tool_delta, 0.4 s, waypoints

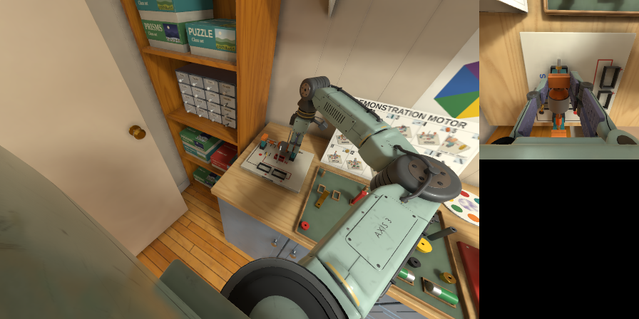R 244 461 529, 0 100 0, -52 0 -86, 36. Base. Camera 560, 0 72 69, 100 0 0

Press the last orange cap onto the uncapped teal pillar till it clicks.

R500500500500500500515 B500500500
